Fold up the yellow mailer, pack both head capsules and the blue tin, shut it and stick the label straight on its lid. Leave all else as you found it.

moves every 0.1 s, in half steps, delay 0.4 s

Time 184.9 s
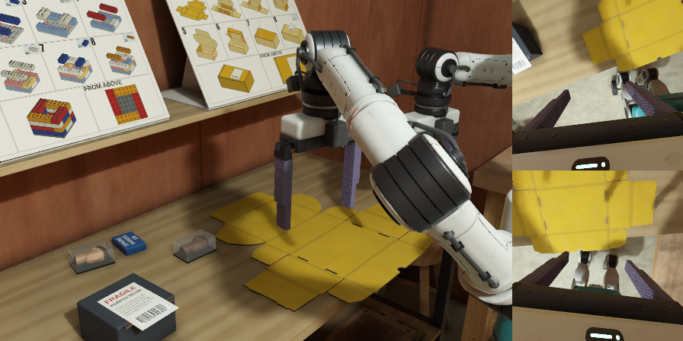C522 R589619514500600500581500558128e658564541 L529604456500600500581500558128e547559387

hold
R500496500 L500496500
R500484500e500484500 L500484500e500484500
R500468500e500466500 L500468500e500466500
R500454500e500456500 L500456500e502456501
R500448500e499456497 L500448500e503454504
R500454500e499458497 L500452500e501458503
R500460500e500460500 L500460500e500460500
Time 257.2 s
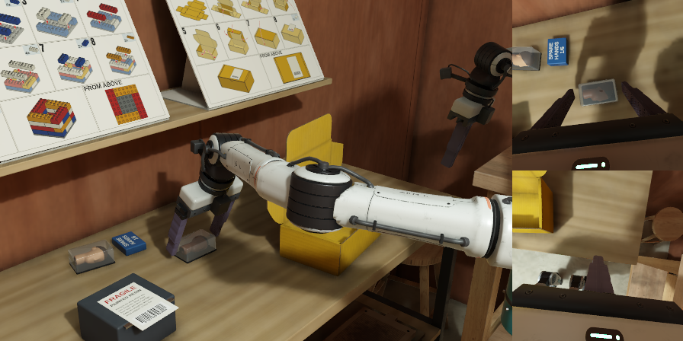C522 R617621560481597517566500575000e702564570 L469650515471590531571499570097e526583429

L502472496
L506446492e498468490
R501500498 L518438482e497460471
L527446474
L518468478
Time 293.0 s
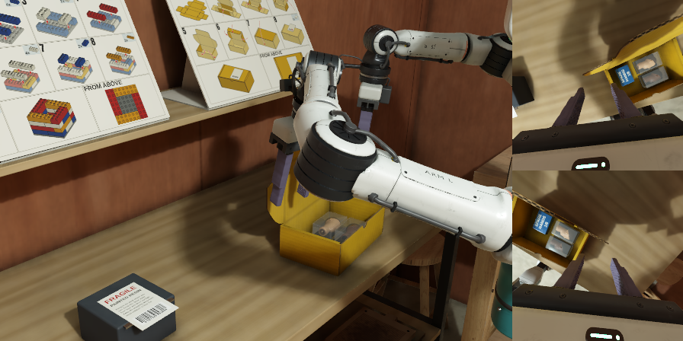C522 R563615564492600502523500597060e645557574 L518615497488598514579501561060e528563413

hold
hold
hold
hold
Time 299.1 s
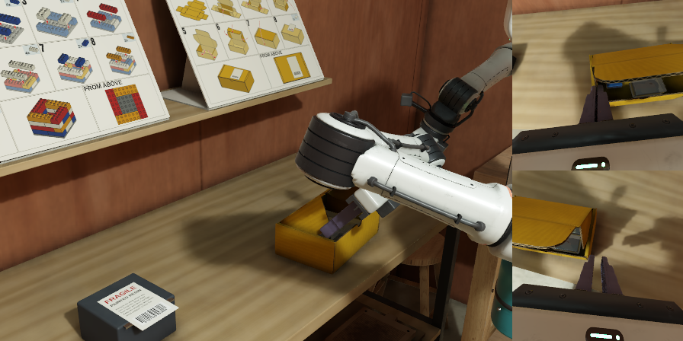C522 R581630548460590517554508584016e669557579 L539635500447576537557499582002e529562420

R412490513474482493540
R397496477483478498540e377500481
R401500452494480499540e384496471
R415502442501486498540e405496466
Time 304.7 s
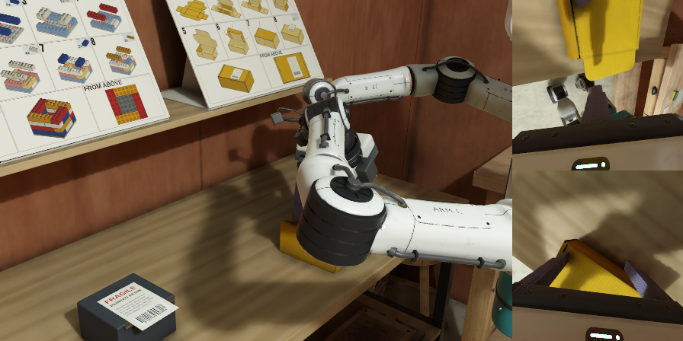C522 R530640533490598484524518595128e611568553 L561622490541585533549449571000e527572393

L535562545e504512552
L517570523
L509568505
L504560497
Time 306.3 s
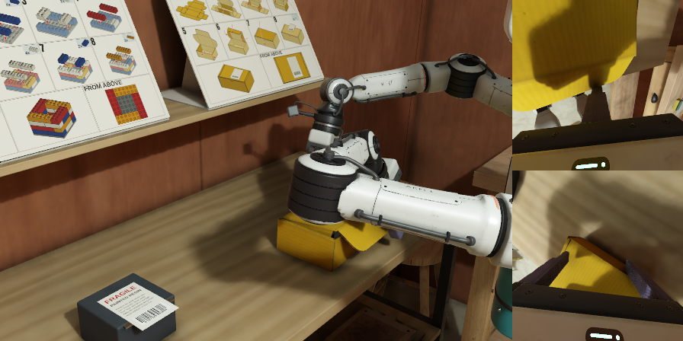C522 R532637534476593472527534590128e622568564 L579644516542585532548449571000e526577424

R503496499495502502500 L473482522510500512500
R504498497496500500500 L478490516507498508500
L487496507504498505500
hold
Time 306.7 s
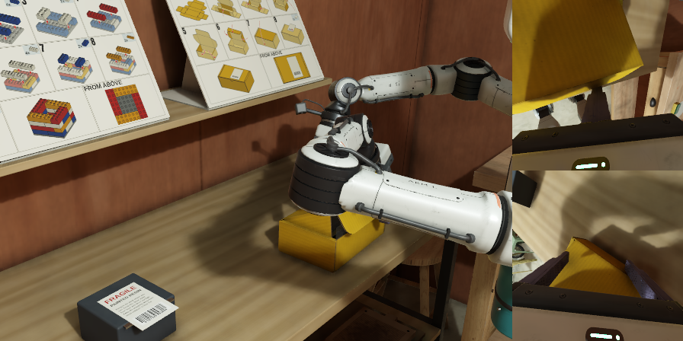C522 R533636534470588463524545586128e628571570 L572637521537586536551449569000e527573425

hold
R502500501502502496500 L493498510506500505500
R502504501505502494500 L487498516509500509500
R501508498514500487500e473478474 L489498512505500507500
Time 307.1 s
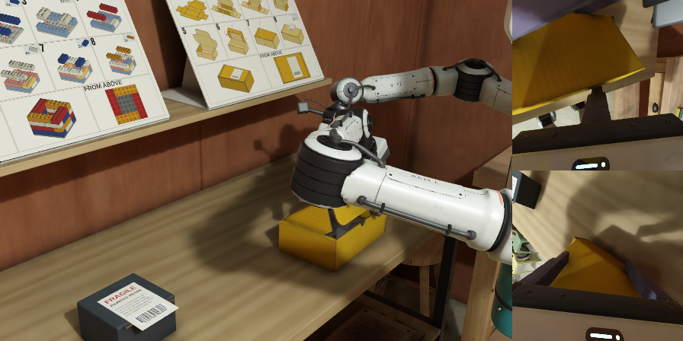C522 R533635534469587461523547585128e628571570 L570635524533586540553449567000e527572425

R500516496521500482500e456472459
R499518493522500480500
R501522494521500482500
R500520496515500488500
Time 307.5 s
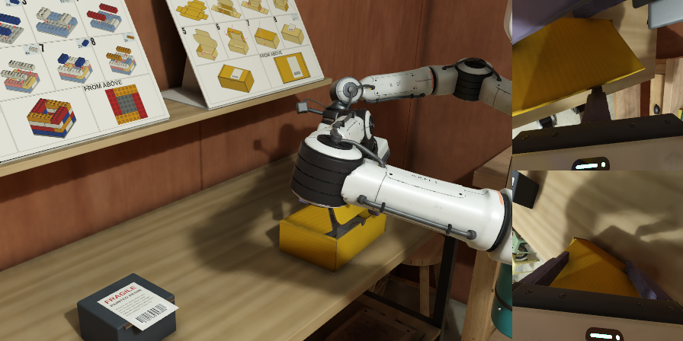C522 R533635534470588463525545586128e627570570 L569635525530586542555448565000e527571425

R502518496509500491500 L497496501
R501520498509500491500 L510496489
R501522498512500490500 L517492475504500502500
R498518499511500492500 L502472458509500509500
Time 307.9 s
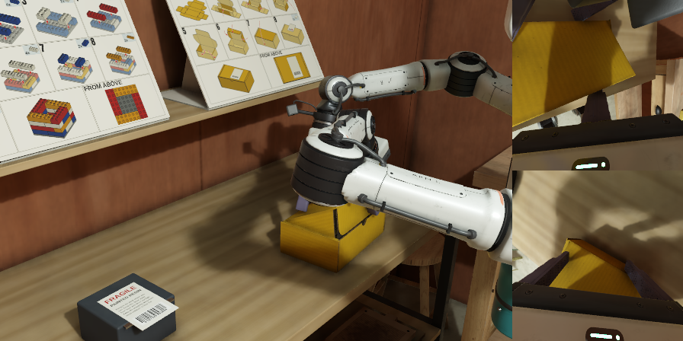C522 R532637533481595476529529591128e619566561 L569635526529586542556449565000e527571425

R498514499508500493500 L473456452514500516500
L440468477515500519500e498482440
R497508501 L417496508514500516500e498502470
R495498504 L434520517506500510500
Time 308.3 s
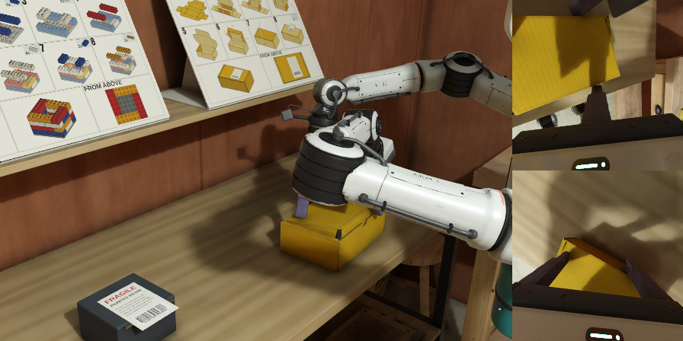C522 R532639533486597481530522593128e616566558 L571634523529585543556448565000e527570423

R491482509 L467534507
R489460508 L490538502
R493446505502502501500 L497534501
R496462503 L500520500
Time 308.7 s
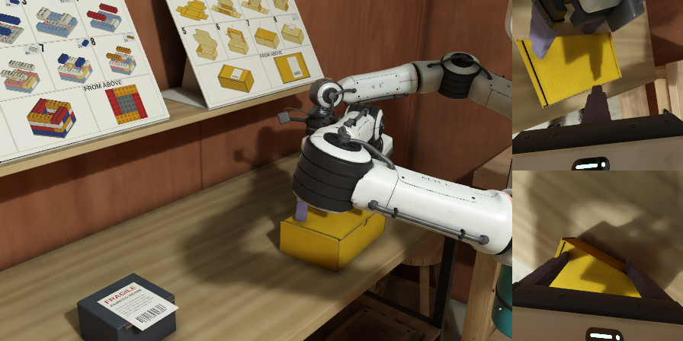C522 R532640533488598484530519593128e614566556 L560629518517583553563449559000e526567411

hold
hold
hold
hold
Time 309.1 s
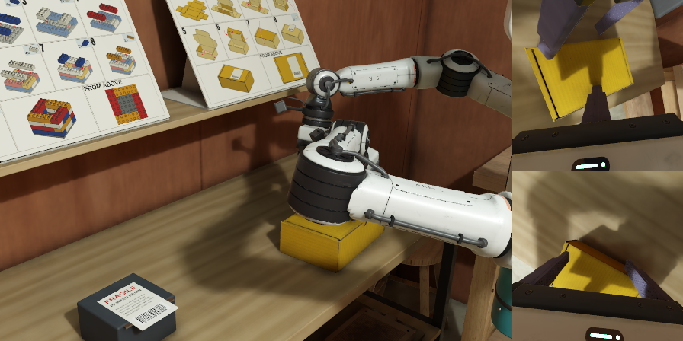C522 R531633534488598485531518593128e613563554 L555636519516583553564450559000e526571411

R510488515 L497468496498506508534
R521476529 L492436489497512519500
R527472535 L478436473494520529500e512454486
R525480534500500500460 L458454451491526534500e512460473
R525490534498504499460 L437464431489528537500
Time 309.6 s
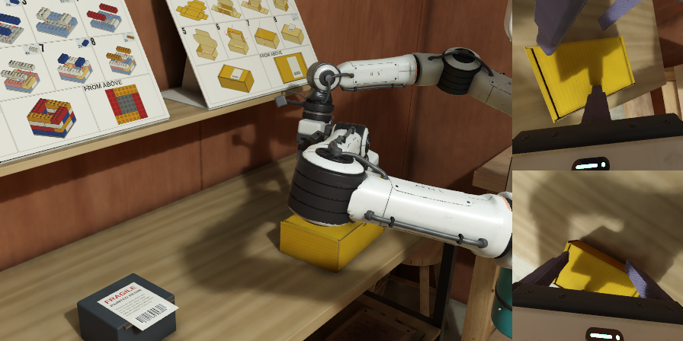C522 R530631534488598485531518593128e613563553 L555637519516583553564450559000e525571411

R526496532498506499460 L424470413490528540500
R530498529499508497500 L416474402491528538500
R532500526499510497500e530490520 L409480394489528537500e516508405
R534502525498510499500e534488520 L406486392488526539500e520514402
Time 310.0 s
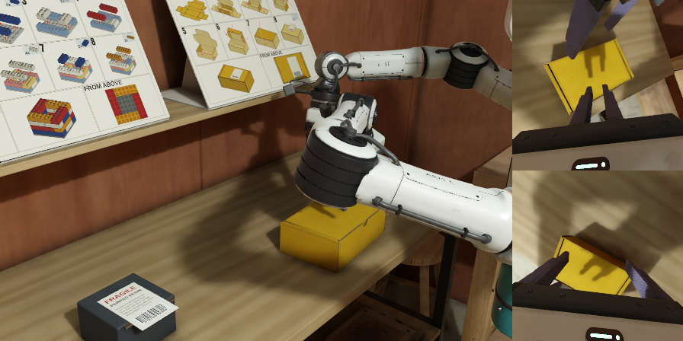C522 R536626541488598485531518593128e618560558 L550624513506588548580467550033e528563408

R537500524498508499460 L408490395490526540500e525526405
R541500521499508497460 L414494401490528540500e529532416
R542500520497510496461 L420500408488528539500e531536419
R543500518496510498500 L423504414488526539500
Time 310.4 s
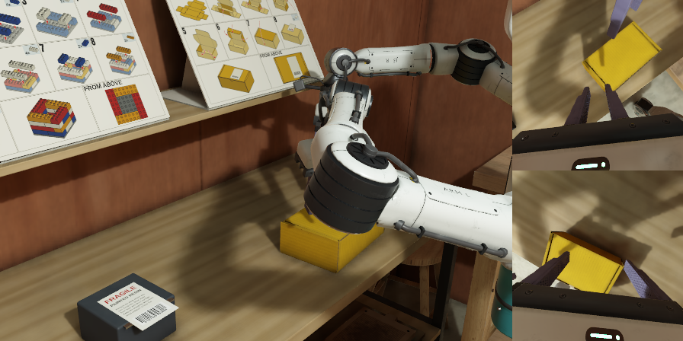C522 R543625549488598485538519591103e627558564 L529618488487590541595500530034e532564383

R545500517498510499500 L425506415490526540500
R547500513499510497500 L427510414490528540500
R549500510499508497500 L427512416488528541500
R551500511499508497500 L427516416488528541500
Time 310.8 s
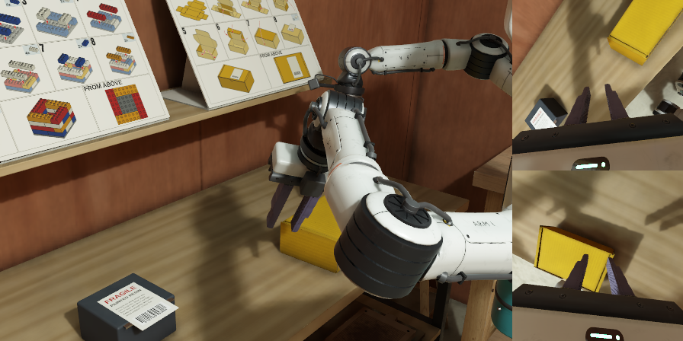C522 R551625553488598484544520588034e634557568 L513617469471587540596527511034e537570369

R553500512496510498500 L428520417490528540500
R556500509496510498500 L427524416490528540500e574558449
R555500506499508497500 L428526417491526538500e569550459
R546500504499506497500 L442524434492522532500
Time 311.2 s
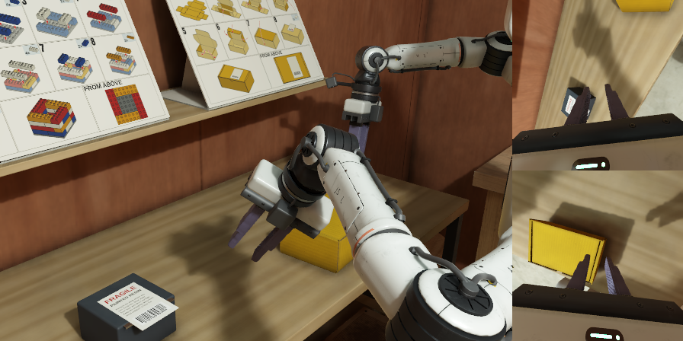C522 R561625556488598484550520584034e644556573 L497619450454579541583555488034e548582352

R532500503499506497500 L460520452492516523500
R517502502 L478510477495508513500
hold
hold
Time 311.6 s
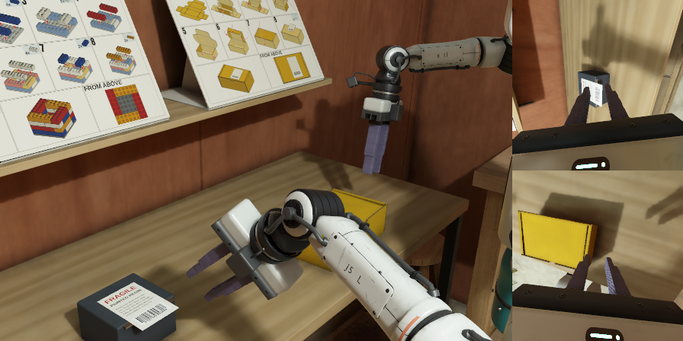C522 R573625558487598484556521580034e657556577 L481624432442566547559574468034e564594341

hold
L483520511504500505500
L466540523509502509500
L457542530509502509500
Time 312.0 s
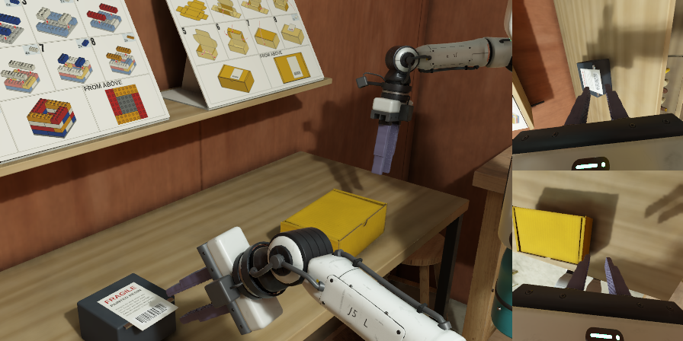C522 R578626559488598484559521578034e661557578 L475627425438561549548579461034e569597339

L458534532507500508500
L465524529505500507500
L475516521503500506500
L487506511503500504500
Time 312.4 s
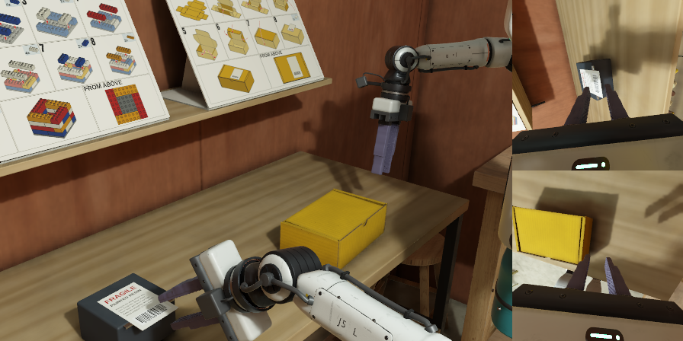C522 R578626559488598484559520578034e661557578 L470632428436557552544582464034e567596339

hold
hold
L501500498500500500466
hold
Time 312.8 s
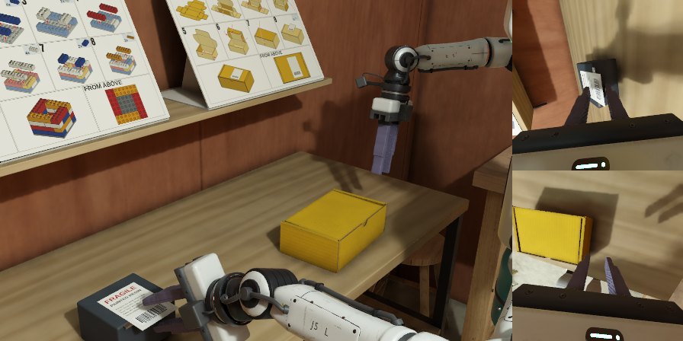C522 R578626559488598484559520578034e660557578 L463637434434551554540586467034e559592343

L500500500
hold
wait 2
L504510497
L501484498495498493500
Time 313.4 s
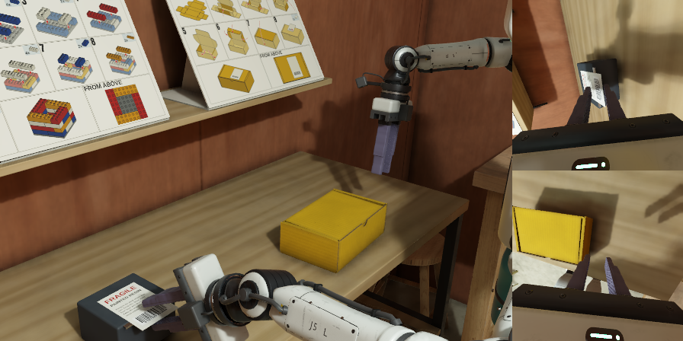C522 R578626559488598484558520578034e660557578 L463637434434551555540586468018e559592343

L498452499491500491500
L501428503493502492500
L504428500495500493500
L505430496496500495500
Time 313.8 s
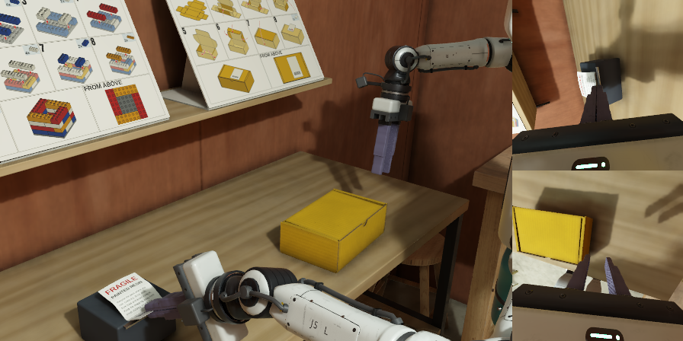C522 R578626559488598484559520578034e660557578 L463634434434552554541585468000e559592343

L505434494497500496500
L504460497
L500486500498500499500
hold
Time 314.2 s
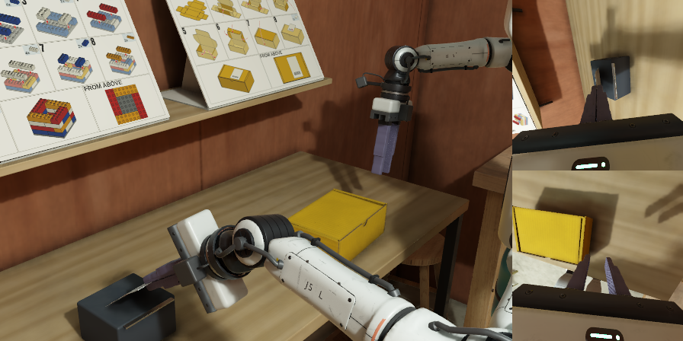C522 R578626559488598484559520578034e660557578 L463620434436557552544582464000e558590344

hold
L534498543499498497500
L568496585496498495500
R501500503 L579494600494498495500
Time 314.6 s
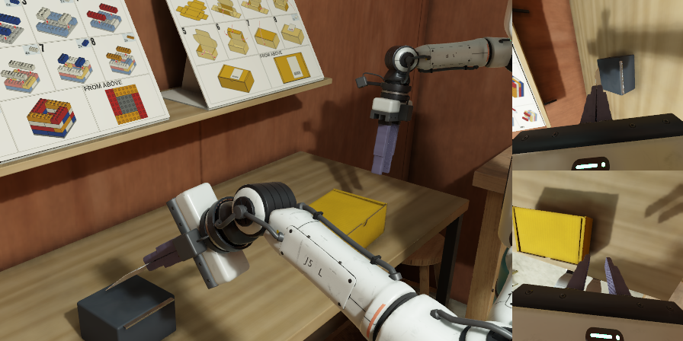C522 R578626559488598484559520578034e660557578 L464613433438559551546581463000e556589345

L579496598497500494500e456462545
L581498595497500494500e454454548
L582496593497500494500e451448563
L583500596495500493500e449440579
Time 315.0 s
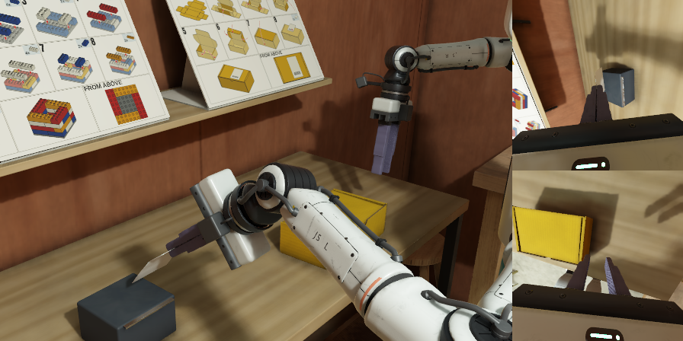C522 R578625559488598484559520578034e660557578 L473612445438561549548579461000e553587347

L581500595495498493500e452436592
L583500591e460442598
L583500591e467448605
L586502590504500502500e474454610
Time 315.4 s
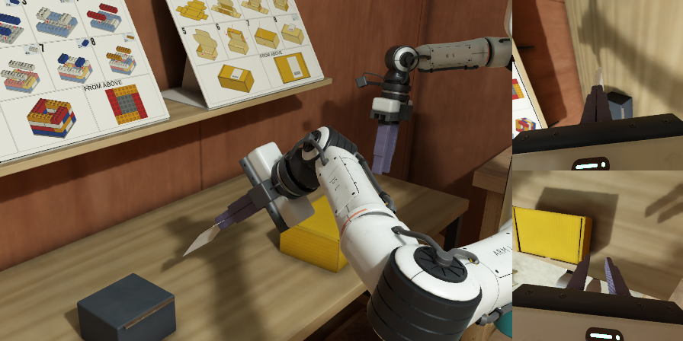C522 R578625559488598484559520579034e660557578 L493612469441566546552575459000e540573364

L589504589505500507500e481460619
L589504588509500509500e492464627
L590506586509500509500
L591508584509500509500
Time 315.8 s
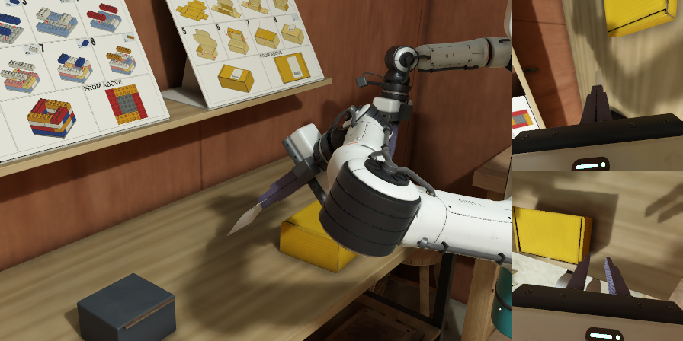C522 R578625559488598484559520579034e660557578 L512612490441567545553574459000e531561387

L594508583511500510500
L595510582508500511500e548488645
L592510578508500511500e562494636
L577508563507500508500e555504606
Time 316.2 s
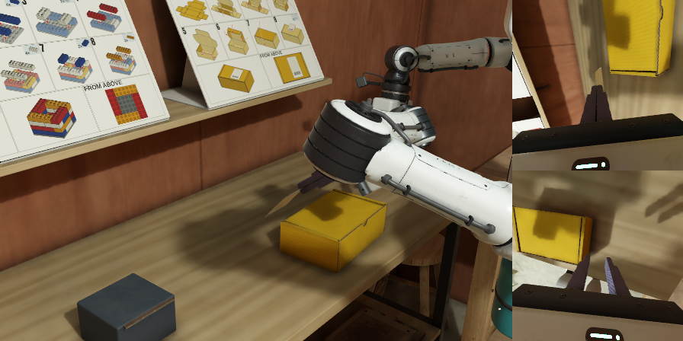C522 R578625559488598484559520579034e660557578 L531613509436559548547580464000e532555418

L556506543504500505500e542506570
L527504521
L508502506
hold
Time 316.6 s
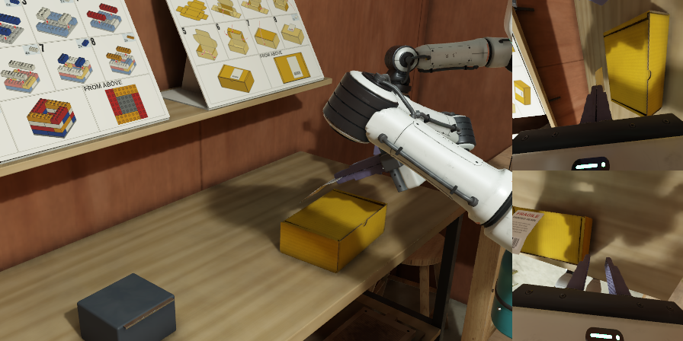C522 R578625559488598484559520578034e660557578 L549615525431552551541586469000e540553442

hold
hold
hold
R463502497501500498500 L498518499
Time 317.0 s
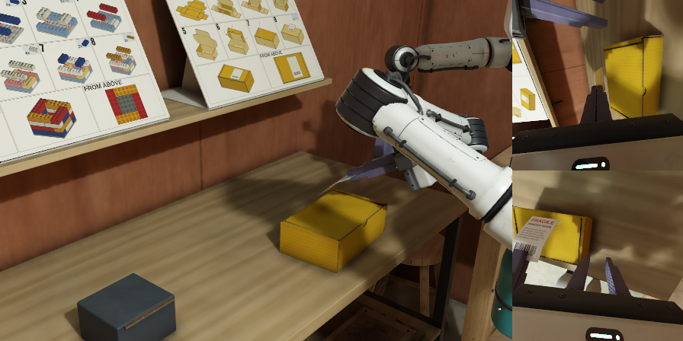C522 R578625559488598484558520579034e660557578 L554615529430550551540587470000e546554451

R429502494505500496500e420484476 L498534499502502501500
R416506488507500495500 L496534500
R423506482506500497500 L498524499503500504500
R433508476506500497500 L508520497
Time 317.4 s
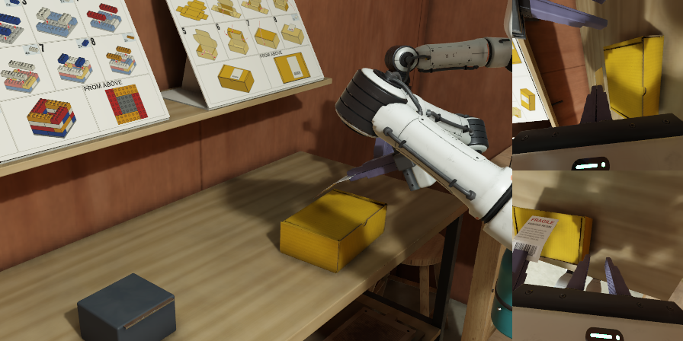C522 R575625559488598484559520578034e657557577 L555617529430550552540587470000e546555452

R441508471506500497500 L513524493503500504500
R446510460509500496500 L513532489505500507500
R454514453509500496500 L515538490507500508500
R459518449510500494500e442496451 L514534491507500508500
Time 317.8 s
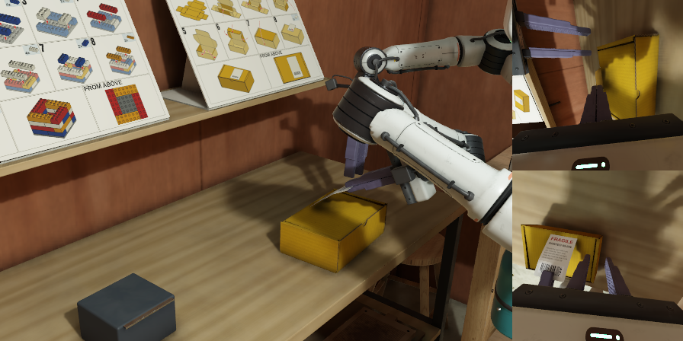C522 R559627556492599488559515579034e642555571 L554622529430548553538588471000e546558453

R463524449510500494500 L508528493507500508500
R469522456509500496500 L505524496504500505500
R478522468506500497500 L503518499503500504500
R490528485
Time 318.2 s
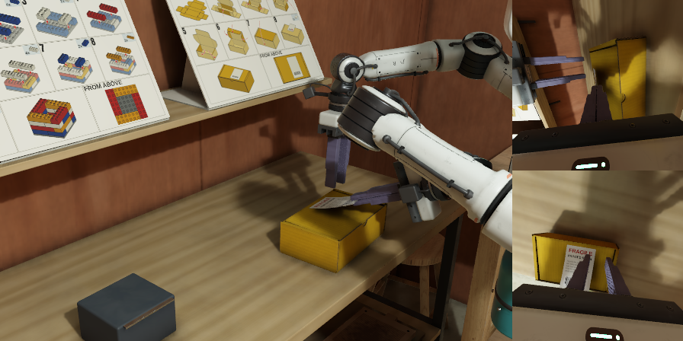C522 R548629546496600494559507580034e626556563 L557630527428542555534591475000e548563459

R497536496 L500502500
R500524500
R500514500 L500500500500500500512
L500498500
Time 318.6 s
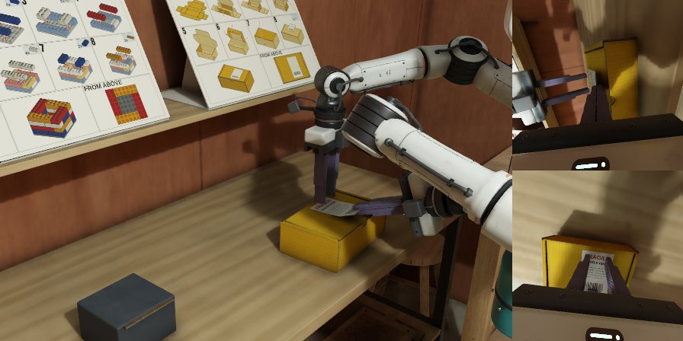C522 R542634537500600500560500580034e616557553 L558634526426537556530593478000e551567464

L501496498
hold
L503498499497500496500
L518492487490500488500
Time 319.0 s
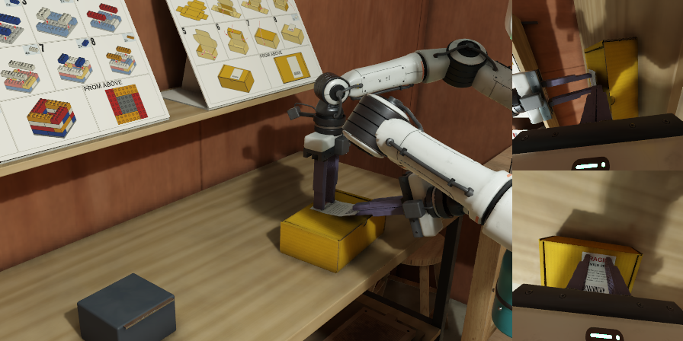C522 R542637537500600500560500580034e615558553 L558634526426537556530593478001e551567464

L530484473481500476500e484472471
L520478466473500465500e464468445
L499470463469498461500
L464466456474494464500
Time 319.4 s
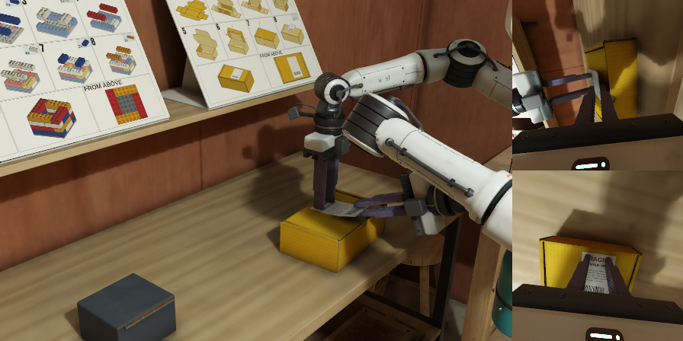C522 R542637537500600500560500580034e615558553 L559633525427540555532592476012e551567463

L435466452482490470500
L423472448484490474500
R500510500 L420478447483490476500
R506498497 L421484445485490481500
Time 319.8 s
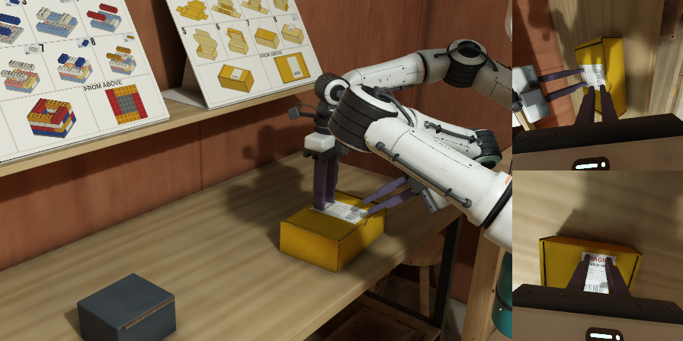C522 R542637537499600500560500580034e615559553 L562627517440567544554574460012e543561452

R515484490 L421488445490490485500
R533484477 L422490441491490486500e485508417
R544496467 L425492440491490486500
R531516476 L439494452492492489500
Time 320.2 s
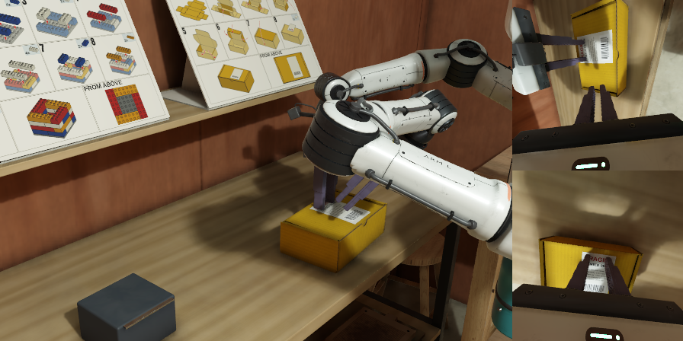C522 R543637537500600500560500580034e615558553 L543621503454584529572555457012e530561423

R508526493e500502500 L456500468495494493500
R502520501 L475500483
R503510499
R510496494
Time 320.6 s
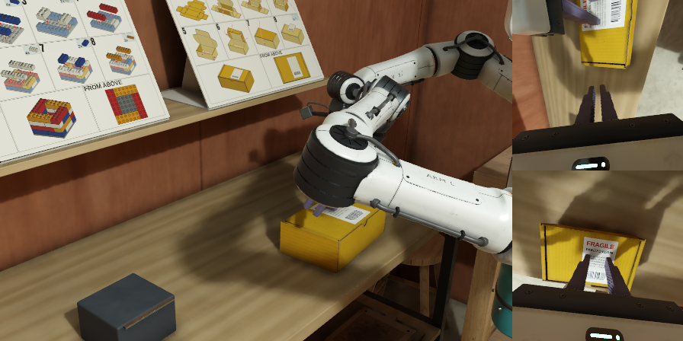C522 R550636532499600500560500580034e619554555 L529619492460589522579545459012e528563409

R522482484 L499502502498500499500
R535482473 L500500500
R544496467
R530516477
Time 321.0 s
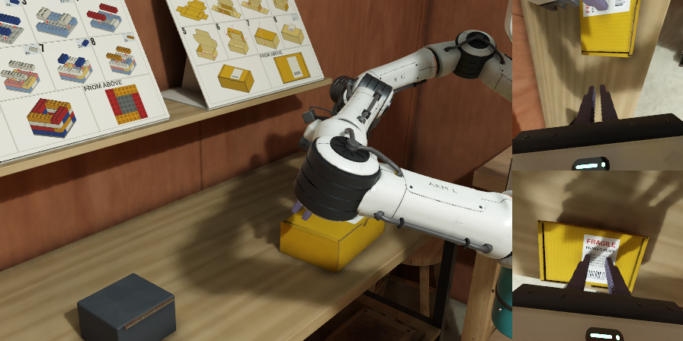C522 R550637532499600500560500580034e620554555 L525619488462590520581543459012e527565404

R509530491
R500522500
R500512500
L499502502
